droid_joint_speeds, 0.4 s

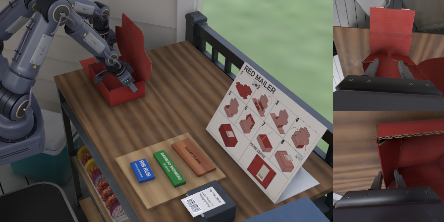R joints -32 45 -26 106 -3 7 13, 551 -91 923, 48 12 -87, -6 99 11, 33. L joints -47 62 -63 88 -142 -60 71, 520 133 943, 0 0 -100, 100 -1 0, 57. Torso joints 548. Base. Camera -72 -1542 2043, 37 69 -62, 88 -47 1

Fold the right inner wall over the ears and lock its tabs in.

[-0.33, 0.33, -0.41, 0.11, 0.09, -0.40, 0.21, 0.90, 0.00, 0.00, 0.00, -0.01, 0.00, -0.01, 0.00, 0.48, 0.000, 0.000, 0.000, 0.000]
